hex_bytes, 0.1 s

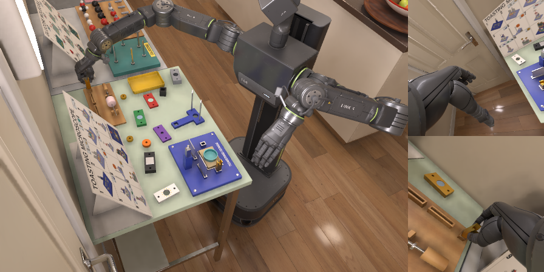R -440 981 1109, 1 100 0, -90 1 -43, 5, tips 13 26 104, 13 51 105, 6 37 58, -9 34 53, -17 33 48. L 228 749 587, 0 100 0, 73 0 68, 81, tips 13 10 103, 18 -89 104, 3 -90 105, -11 -90 102, -24 -88 86. Base. Camera 1046, 5 76 64, 100 -6 0

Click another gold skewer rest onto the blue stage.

800800794800800800FFF8008008008008008008018017EB8018007F3800800800800800800800800800000800800800800800800800800800800800800800800800800800800
